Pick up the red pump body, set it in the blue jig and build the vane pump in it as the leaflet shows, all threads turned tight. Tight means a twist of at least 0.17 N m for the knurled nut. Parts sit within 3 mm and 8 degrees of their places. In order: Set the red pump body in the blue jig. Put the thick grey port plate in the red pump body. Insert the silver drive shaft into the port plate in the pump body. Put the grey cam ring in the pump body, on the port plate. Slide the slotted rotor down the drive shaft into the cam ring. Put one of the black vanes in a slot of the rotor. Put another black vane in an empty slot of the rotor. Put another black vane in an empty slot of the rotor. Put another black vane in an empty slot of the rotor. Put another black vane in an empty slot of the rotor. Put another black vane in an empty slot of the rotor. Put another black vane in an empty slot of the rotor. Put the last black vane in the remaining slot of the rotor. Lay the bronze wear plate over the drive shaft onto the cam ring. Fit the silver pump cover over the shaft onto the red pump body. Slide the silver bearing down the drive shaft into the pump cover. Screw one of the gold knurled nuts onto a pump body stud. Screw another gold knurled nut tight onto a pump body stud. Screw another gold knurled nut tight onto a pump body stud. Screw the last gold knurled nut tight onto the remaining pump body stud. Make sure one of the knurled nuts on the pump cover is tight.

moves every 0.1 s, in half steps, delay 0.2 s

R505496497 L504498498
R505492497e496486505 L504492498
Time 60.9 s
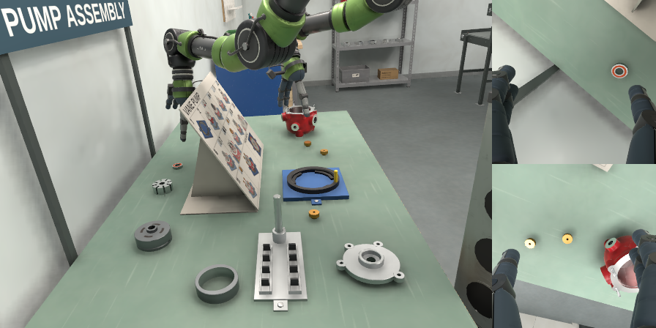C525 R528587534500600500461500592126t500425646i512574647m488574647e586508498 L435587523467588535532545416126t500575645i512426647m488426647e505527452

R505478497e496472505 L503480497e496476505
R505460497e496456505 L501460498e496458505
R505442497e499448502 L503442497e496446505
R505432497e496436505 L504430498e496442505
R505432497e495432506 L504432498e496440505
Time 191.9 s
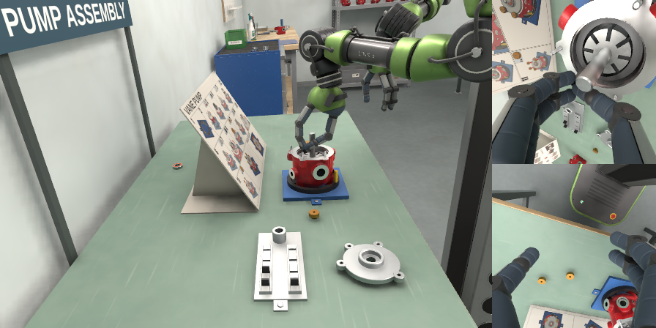C525 R588584520500600500531500405082t500449645i512549646m488549646e645511570 L525589459453586482588545485000t500507645i512493646m488496645e595532408

hold
L505512504497500497500
L508522509494500495500
L509526511494500495500
L505522507494500495500
L502518504
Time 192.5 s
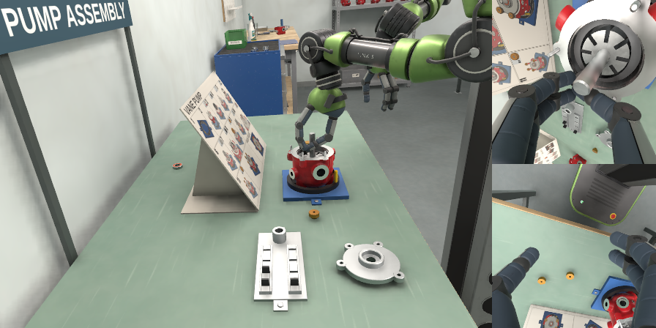C525 R588584520500600500531500405082t500449645i512549646m488549646e645511570 L526591459454587480589543484000t500507645i512493646m488496645e593532409

L502514501497500497500
hold
hold
hold
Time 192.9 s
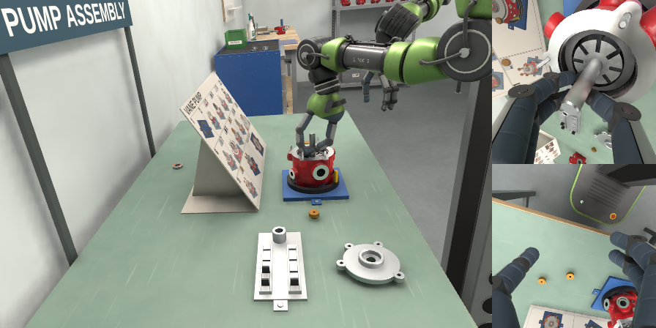C525 R588584520500600500531500405082t500449645i512549646m488549646e645511570 L527595460456587478590541483000t500507645i512493646m488496645e592532410

hold
Lt500499500i500503499
Lt500499500i500501500m500501500
Lt500501500i500498500m500498500
Lt500503500i500497500m500497500
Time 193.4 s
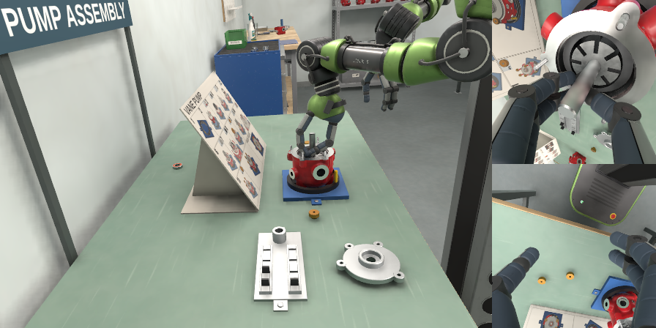C525 R588584520500600500531500405082t500449645i512549646m488549646e645511570 L527595460456587478590541483000t500507645i512493647m488496645e592532411

Lm500497500
hold
Lt500501500m500498501
Lt500501500m500497501
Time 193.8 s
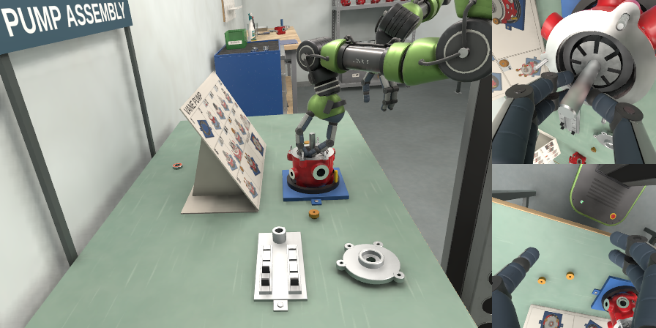C525 R588584520500600500531500405082t500449645i512549646m488549646e645511570 L527595460456587478590541483002t500510645i512490647m488492646e592532411

Lt500501500
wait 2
L497480495506500505500t500501500
L494458492512500511500m500499500
L491438486518500516500
L489430480518504519500t500503500i500496500m500496500
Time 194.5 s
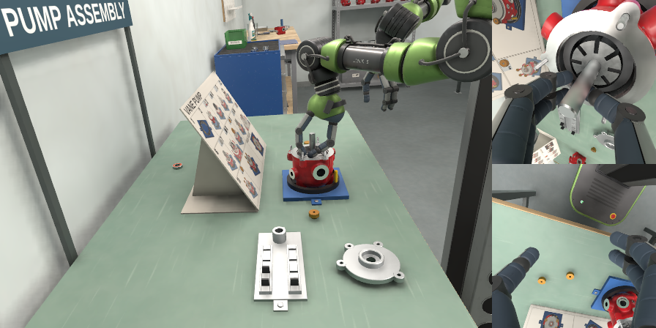C525 R588584520500600500531500405082t500449645i512549646m488549646e645511570 L526592460454587480589543484004t500512645i512490647m488490646e593532409

L481438457514516517500
L470452431508532515500i500497500
L458480399501542508500
L450506377493546502500
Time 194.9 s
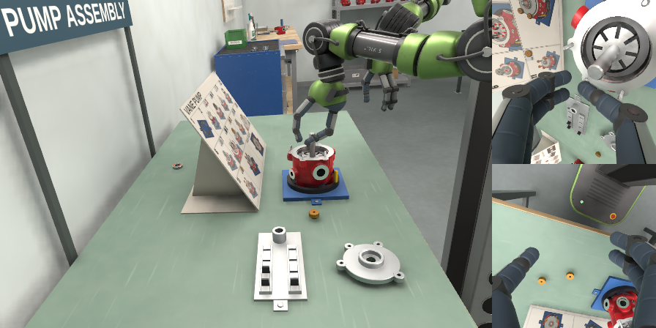C525 R588584520500600500531500405082t500449645i512549646m488549646e645511570 L524583456446584490584552484010t500514645i512487647m488487646e601531402

L448530362487544497500
L448544359483542496500
L449552358481538494500
L448554359481536494500
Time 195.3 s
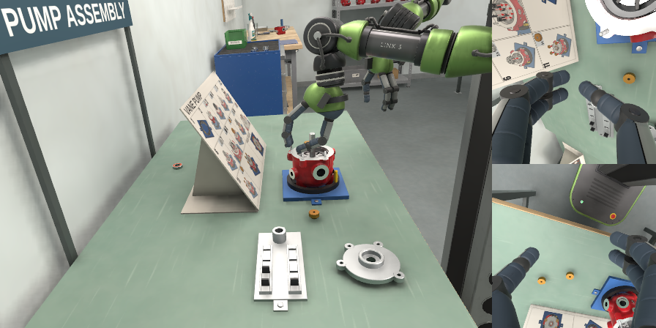C525 R588584520500600500531500405082t500449645i512549646m488549646e645511570 L515584436445583502576552462011t500514645i512486647m488486646e610529404

L448556359481534494500
L450558359483534496500
L450560359483534496500
L452560360483534496500
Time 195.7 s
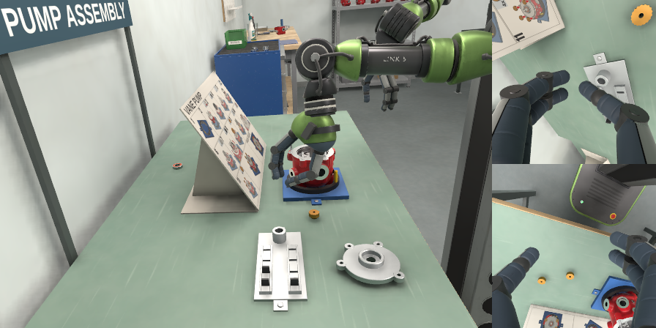C525 R588584520500600500531500405082t500449645i512549646m488549646e645511570 L507592413448585506567545442011t500514645i512486647m488486646e608530413

L453556369484532497500
L458550381487530497500
L465540403489524498500
L475530428491518498500
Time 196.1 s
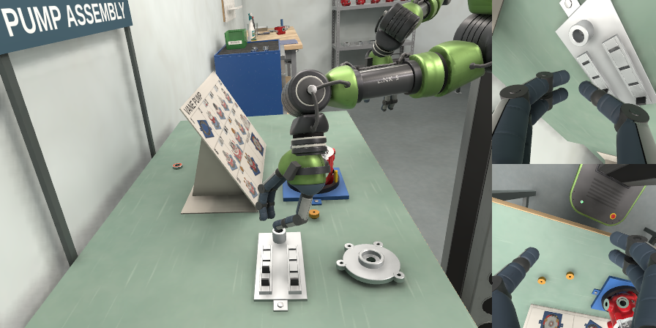C525 R588584520500600500531500405082t500449645i512549646m488549646e645511570 L498603389452587510554538424011t500514645i512486647m488486646e598532416

L486518456
hold
hold
hold
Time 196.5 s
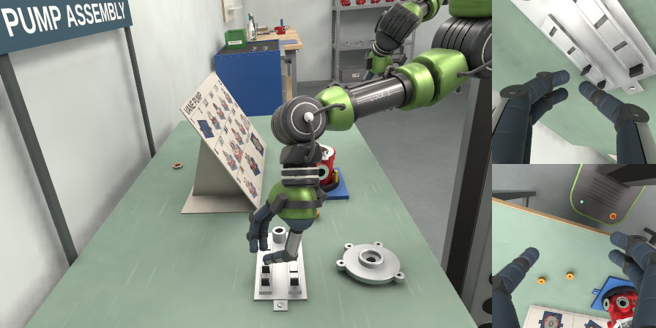C525 R588584519500600500531500405082t500449645i512549646m488549646e645511570 L495607379454588511548535419011t500514645i512486647m488486646e592532415

hold
hold
hold
L499512502
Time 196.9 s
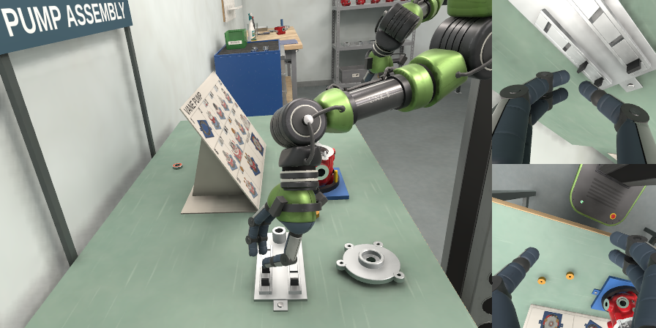C525 R588584520500600500531500405082t500449645i512549646m488549646e645511570 L495607379454588510548534419011t500514645i512486647m488486646e592532415

L499524502
L499532502
L502532501
L502522501
hold
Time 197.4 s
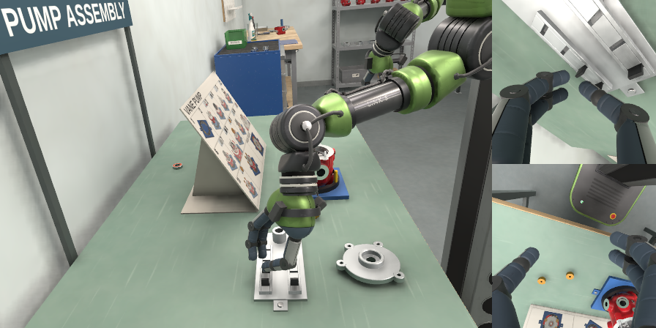C525 R588584520500600500531500405082t500449645i512549646m488549646e645511570 L494611379454588510548534419011t500514645i512486647m488486646e590532414

hold
Lt500497501i500505500m500504501
Lt500496501
Lt500496501i500505500m500505500
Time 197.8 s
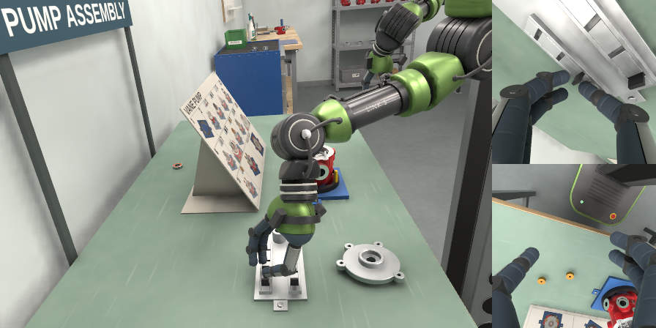C525 R588584520500600500531500405082t500449645i512549646m488549646e645511570 L495613379454588510548534419009t500513645i512487647m488487647e590532414

Lt500495500i500506500m500506499
Lt500499499i500501499m500502499
Lt500495498i500504499m500504499
L501498498t500496498
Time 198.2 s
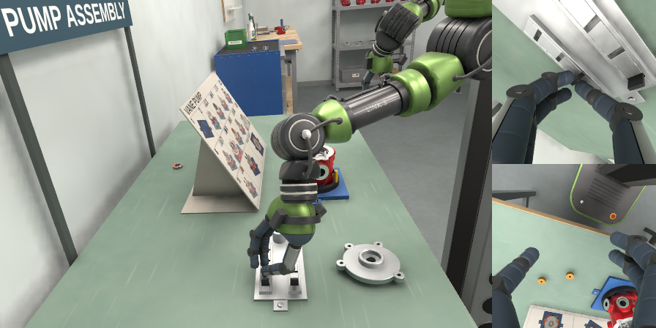C525 R588584520500600500531500405082t500449645i512549646m488549646e645511570 L495613380454588510548534419000t500508646i512493647m488492647e590532414

L501492498i500503499
L501484498i500504498
L500480500
L500480500m500501499
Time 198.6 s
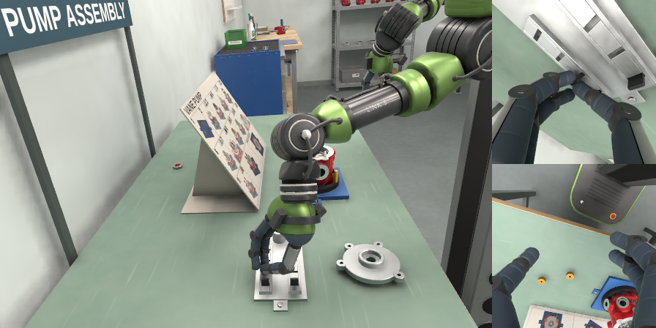C525 R588584520500600500531500405082t500449645i512549646m488549646e645511570 L495613379454588510548534419000t500507645i512493647m488495646e590532414

L500486500
hold
Lm500501500
hold
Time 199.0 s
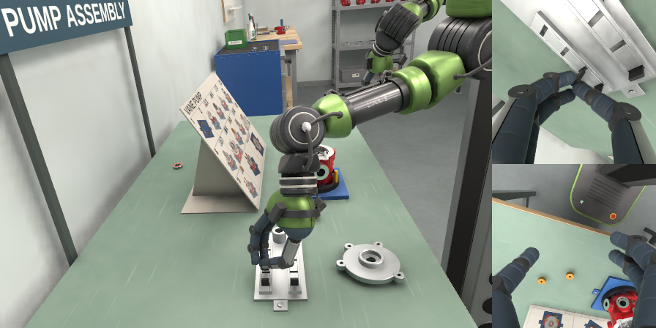C525 R588584520500600500531500405082t500449645i512549646m488549646e645511570 L495610379454588510548534419000t500507645i512493646m488495645e591532414

Lt500497499
hold
L503494508500502500500i500504498
L508484528500506500500
L514470557500512500500
L522458585503520500500
L527448609503524500500i500505498
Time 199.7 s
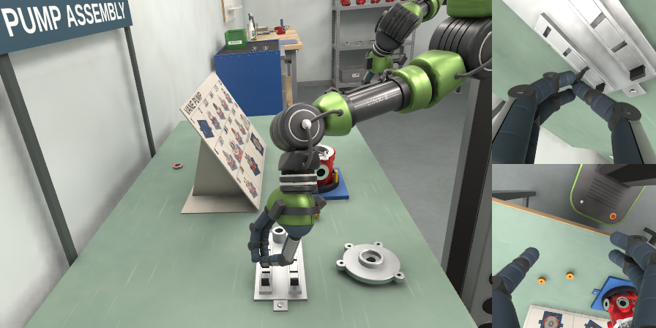C525 R588584519500600500531500405082t500449645i512549646m488549646e645511570 L495608383454588511546534418000t500507645i512493646m488496646e593532415

L531442625503528500500
L533442635504530498500
L534442641506532500500
L535444642507534498500
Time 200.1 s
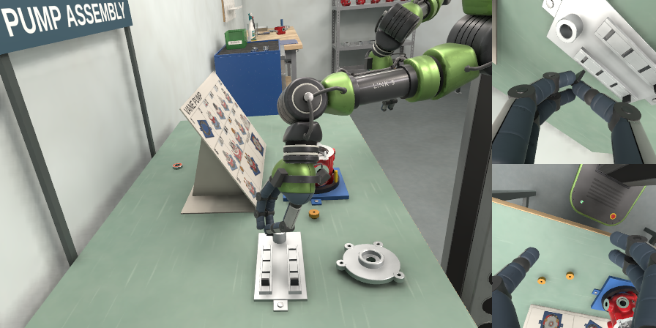C525 R588584520500600500531500405082t500449645i512549646m488549646e645511570 L499600400456588517535534413000t500507645i512493646m488496646e603531415

L535446642506534500500
L538448642507534498500
L540450643507536498500
L544456644507536498500
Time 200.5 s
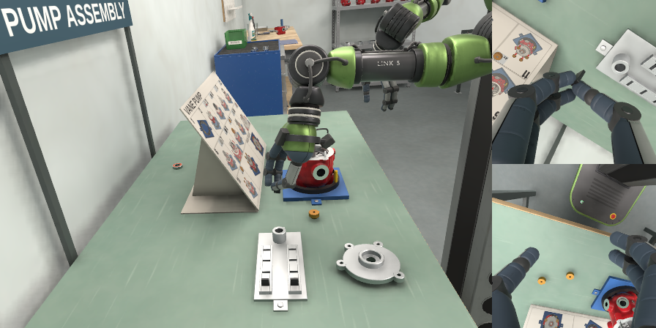C525 R588584520500600500531500405082t500449645i512549646m488549646e645511570 L505590424461588527519536409000t500507645i512493646m488496646e608530410

L548460645505536497500
L554470642505536497500
L561482638505538497500
L562500620504534498500
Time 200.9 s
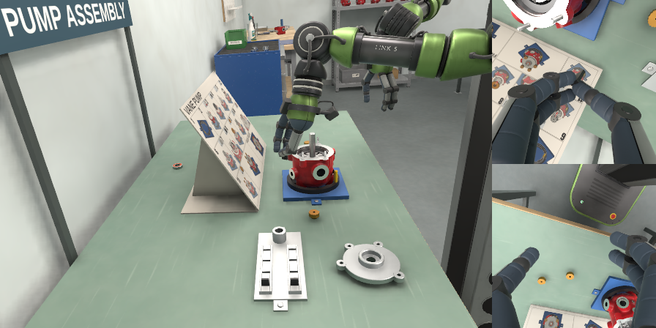C525 R588584520500600500531500405082t500449645i512549646m488549646e645511570 L512583449468588536501538408000t500507645i512493646m488496646e605530404

L556516597503530500500
L543532564503520500500
L526544531503512500500
L513540509
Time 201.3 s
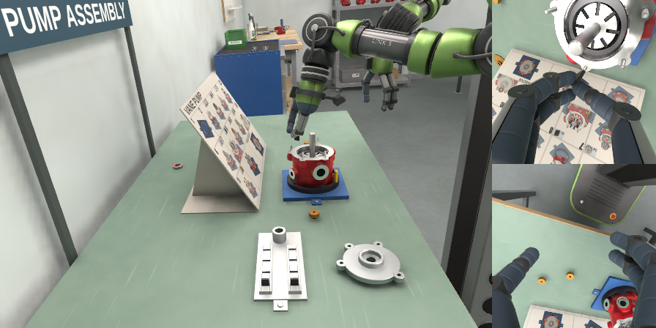C525 R588584520500600500531500405082t500449645i512549646m488549646e645511570 L522583468476587542484539409000t500507645i512493646m488496646e601531402

L506526500
hold
hold
hold
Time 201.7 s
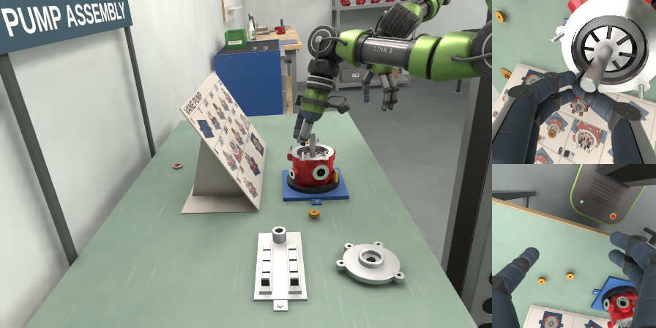C525 R588584520500600500531500405082t500449645i512549646m488549646e645511570 L524589471478587544481540410000t500507645i512493646m488496646e601531402

hold
L505512491
L509522487499498502500
L512526486
L508522491
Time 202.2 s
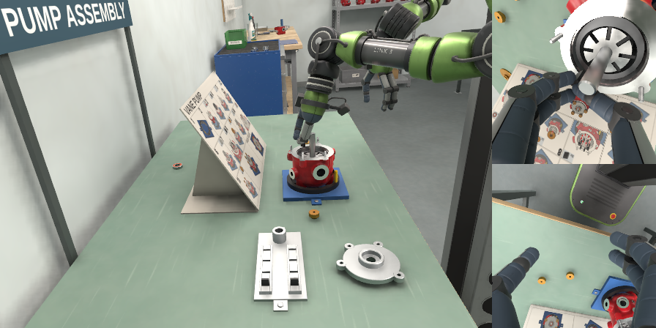C525 R588584520500600500531500405082t500449645i512549646m488549646e645511570 L524590470478587544481540410000t500507645i512493646m488496646e602531401

L504518495502498501500
L503514497
L501510498
L501504498500500500500
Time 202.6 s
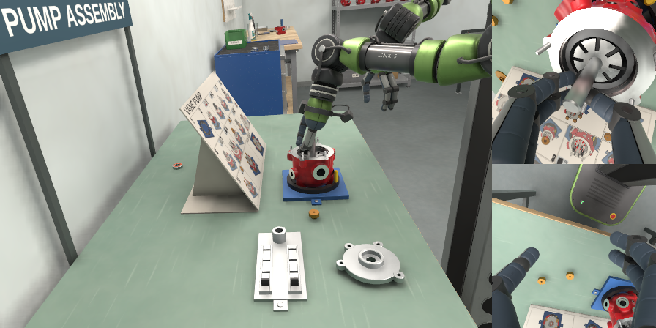C525 R588584520500600500531500405082t500449645i512549646m488549646e645511570 L525594469476587543482540410000t500507645i512493646m488496646e603530400

hold
hold
Lt500498499i500504498
Lt500499500i500501500
Lt500501500i500499500m500499500
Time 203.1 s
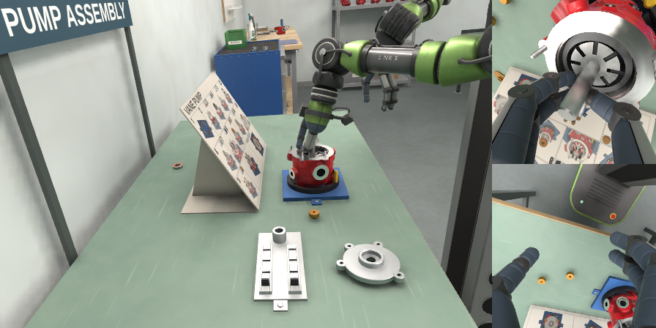C525 R588584520500600500531500405082t500449645i512549646m488549646e645511570 L526595469476587543482540410000t500507645i512493646m488496646e603530400

Lt500502500i500498500m500497500
Lt500503500i500497500
Li500498500
Lm500498500
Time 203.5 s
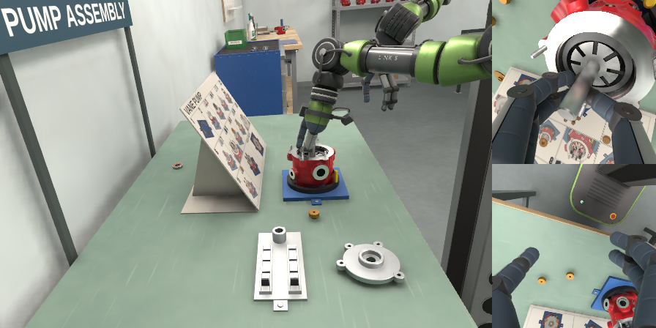C525 R588584520500600500531500405082t500449645i512549646m488549646e645511570 L526595469476587543482540410000t500508645i512492647m488494646e603530400

Lt500501500m500497501
Lt500501500
hold
hold
L497478503m500499500
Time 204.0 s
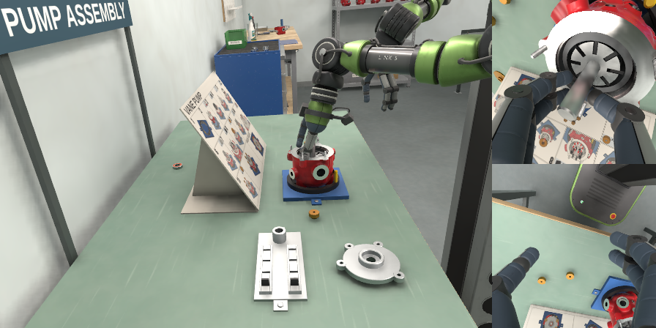C525 R588584520500600500531500405082t500449645i512549646m488549646e645511570 L526595469476587543482540410003t500511645i512490647m488491646e603530400

L495456506t500504500i500496500m500496500
L488432511
L485426505500498500500i500497500
L468430482499490502500
L452442448499478502500
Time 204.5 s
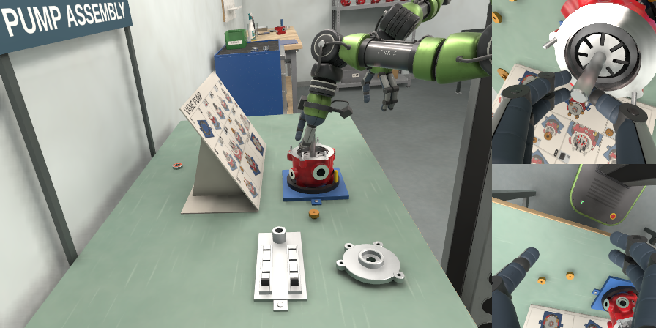C525 R588584520500600500531500405082t500449645i512549646m488549646e645511570 L524588470476587543482540410010t500514645i512487647m488487646e602531401

L444470406499470502500
L445498375499466502500
L449522355497466500500
L455536347496466502500
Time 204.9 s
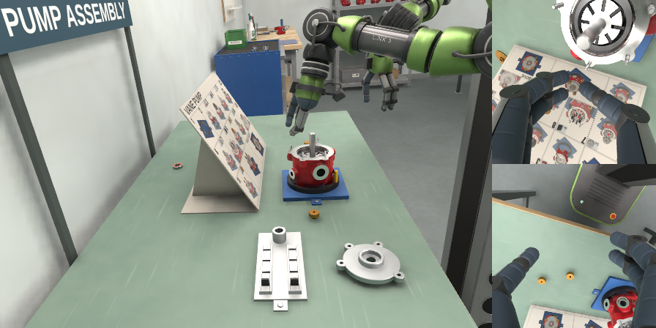C525 R588584520500600500531500405082t500449645i512549646m488549646e645511570 L517579461471587540492539408011t500515645i512486647m488487646e604531403

L459544345494466500500
L462548345494468500500
L462550345494468500500
L462550345496468502500
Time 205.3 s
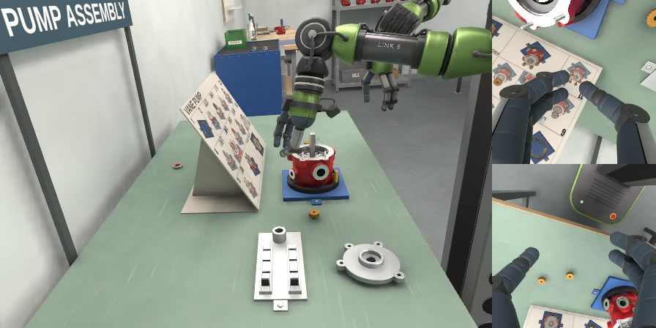C525 R588584520500600500531500405082t500449645i512549646m488549646e645511570 L509585435464587532510538408011t500515645i512486647m488487646e609530408

L465552345495468503500
L465552345493468502500
L467554346494468500500
L465554348494470500500
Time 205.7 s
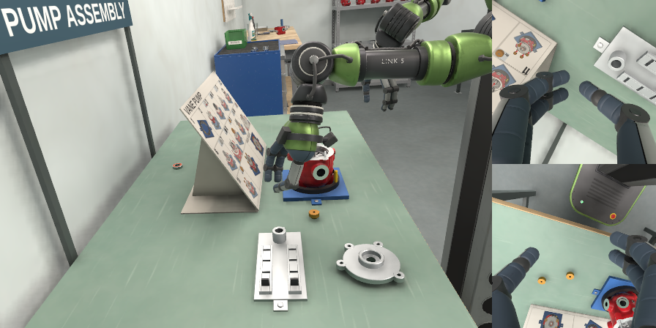C525 R588584520500600500531500405082t500449645i512549646m488549646e645511570 L503593410459588524526537411011t500515645i512486647m488487646e606531415

L467554355496472502500
L471550366496474502500
L477542392497480500500
L485532420497484500500
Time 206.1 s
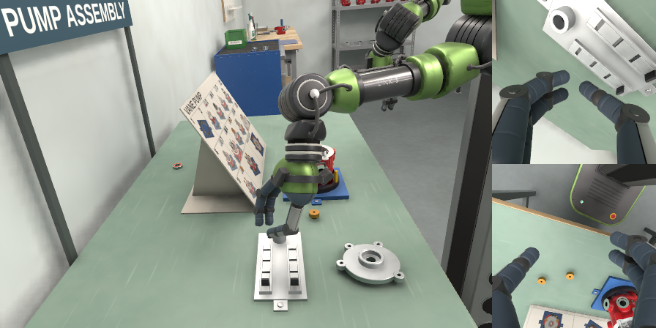C525 R588584520500600500531500405082t500449645i512549646m488549646e645511570 L497602385455588515540535416011t500515645i512486647m488487646e595532416

L493520454
hold
hold
L501498498
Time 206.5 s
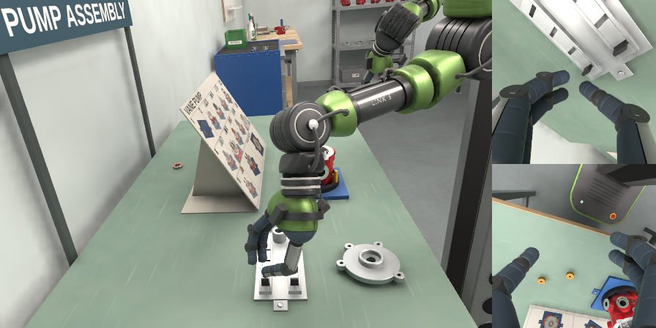C525 R588584519500600500531500405082t500449645i512549646m488549646e645511570 L494607372454588511547535419011t500515645i512486647m488487646e589532414

hold
hold
hold
L500512500
L500522500
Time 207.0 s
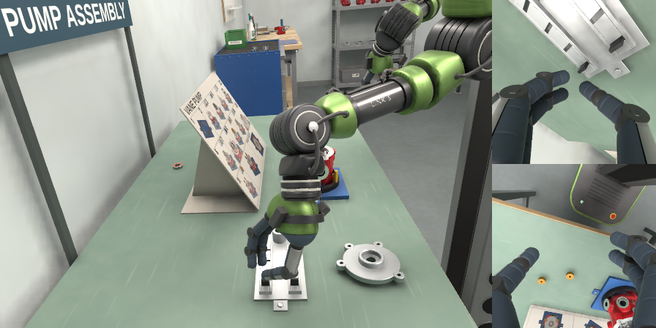C525 R588584520500600500531500405082t500449645i512549646m488549646e645511570 L494607371454588510548534419011t500515645i512486647m488487646e589532414

L500532500
L500532500
L500522500
hold
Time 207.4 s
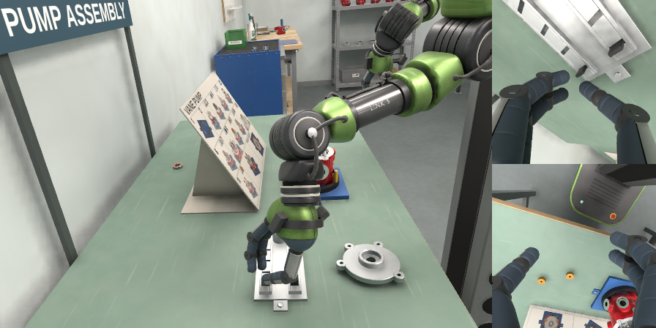C525 R588584520500600500531500405082t500449645i512549646m488549646e645511570 L494611371454588510548534419011t500515645i512486647m488487646e587532413

hold
Lt500497501i500504500m500504500
Lt500496501i500505500m500505500
Lt500496500i500505500m500505500
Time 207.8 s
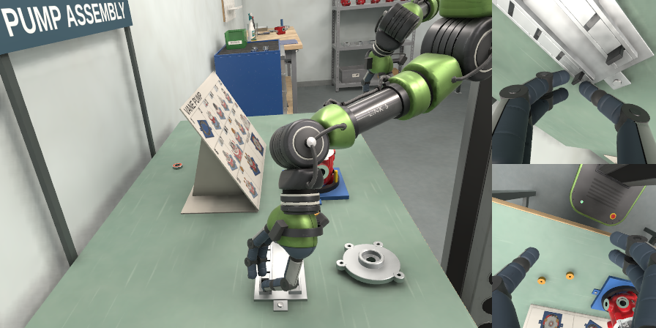C525 R588584520500600500531500405082t500449645i512549646m488549646e645511570 L494613371454588510547534419010t500514645i512487647m488487647e587532413

L501500498t500495500i500505500m500505500
Lt500495500i500505500m500505500
L501500498t500497500i500502500m500502500
Lt500497499i500503499m500502499
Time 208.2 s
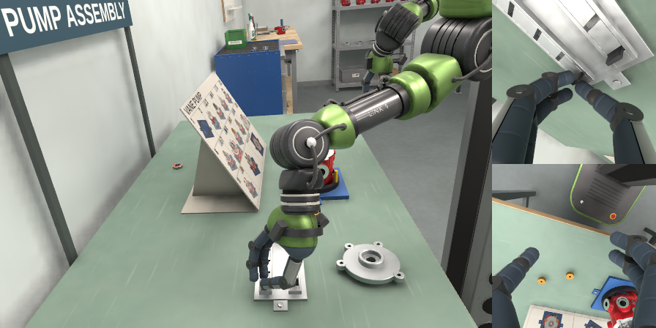C525 R588584520500600500531500405082t500449645i512549646m488549646e645511570 L494613371454588510548534419000t500508646i512493647m488493647e587532413

L500492500t500496497i500505497m500503498
L500486500
L500480500t500495498i500506498m500503499
L503480500
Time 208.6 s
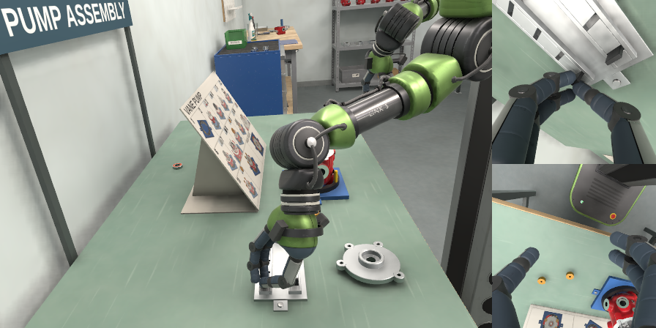C525 R588584520500600500531500405082t500449645i512549646m488549646e645511570 L494612371454588510548534419000t500507645i512494646m488496645e587532413

hold
hold
hold
hold
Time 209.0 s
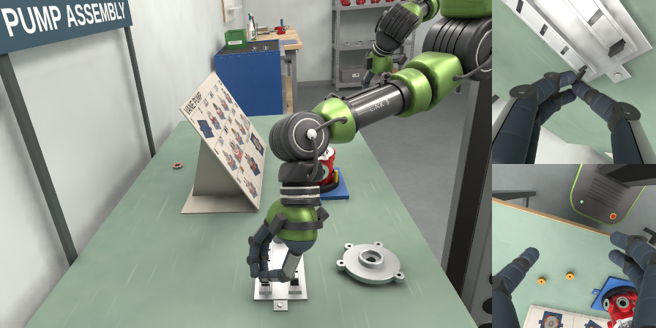C525 R588584520500600500531500405082t500449645i512549646m488549646e645511570 L494610371454588510548534419000t500507645i512494647m488497645e588532413

L501490520500508500500
L504478544501516498500
L508464579501528498500
L512456606501538498500
L516452628503546497500
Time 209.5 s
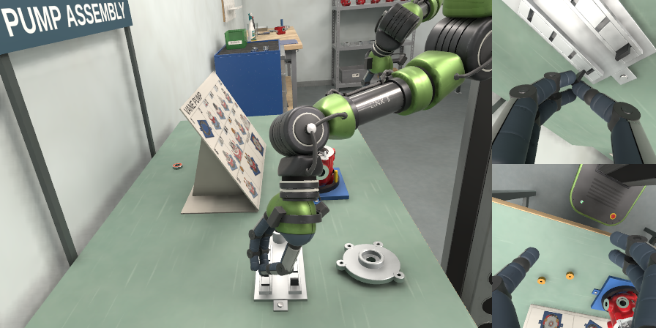C525 R588584519500600500531500405082t500449645i512549646m488549646e645511570 L494607377455588514542534416000t500507645i512494647m488497645e591532415

L518450640504552498500
L522452649504556498500
L525454651504558498500
L526454653507558498500
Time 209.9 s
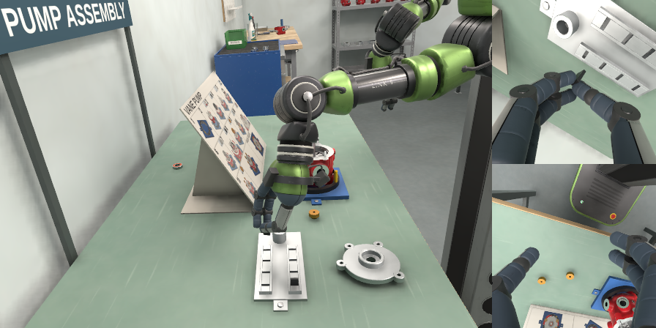C525 R588584520500600500531500405082t500449645i512549646m488549646e645511570 L497599400462589526517534408000t500507645i512494647m488497645e599532416

L528454651507558498500
L532454649507560498500
L536454651507560498500
L540456649507560498500
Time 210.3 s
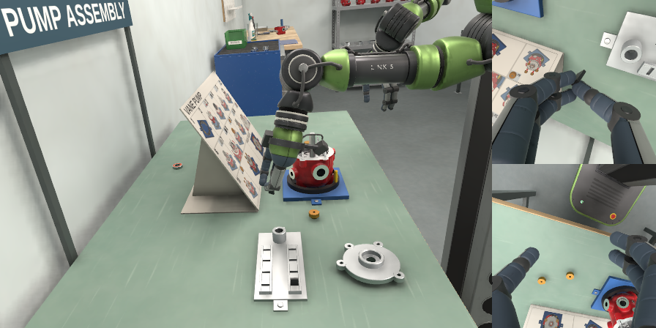C525 R588584520500600500531500405082t500449645i512549646m488549646e645511570 L501591426474589539487536408000t500507645i512494647m488497645e604531412

L546456649507560498500
L553460647507562498500
L561464643505564497500
L579476632504566495500
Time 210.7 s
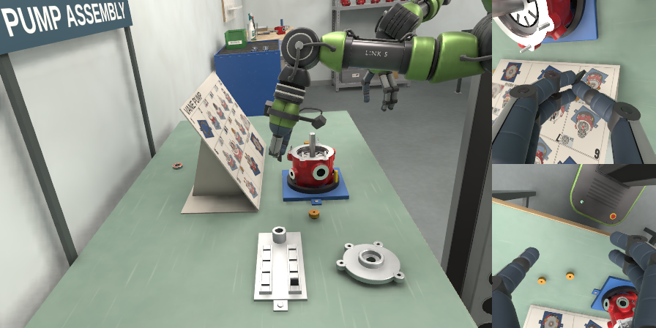C525 R588584520500600500531500405082t500449645i512549646m488549646e645511570 L510583454492588548453539421000t500507645i512494647m488497645e603531409

L590490616503564497500
L591508584501556496500
L580526551500546497500
L555540522500530497500
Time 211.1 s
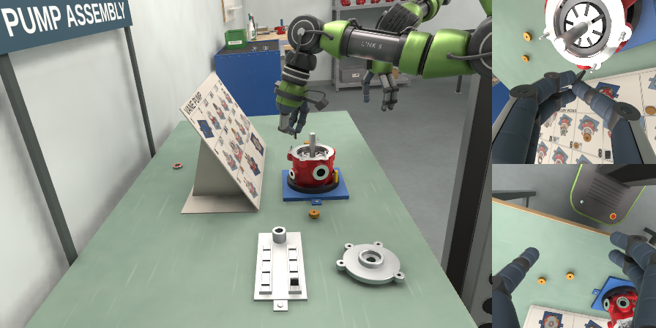C525 R588584520500600500531500405082t500449645i512549646m488549646e645511570 L523582471509587548432540439000t500507645i512494647m488497645e601531406

L529546504
L510534498
L503520497
Lt500496499i500507497
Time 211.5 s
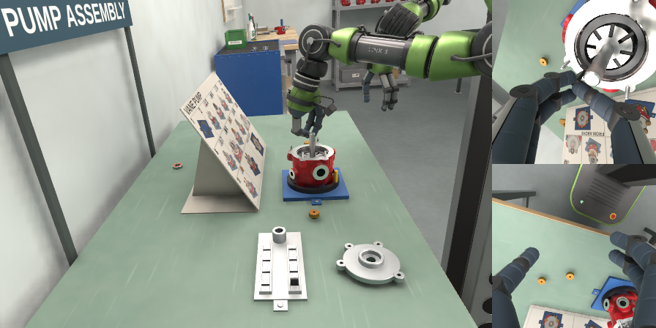C525 R588584520500600500531500405082t500449645i512549646m488549646e645511570 L530588474516587546425541448000t500507645i512494647m488497645e602531404

hold
hold
hold
L499510492502500501500
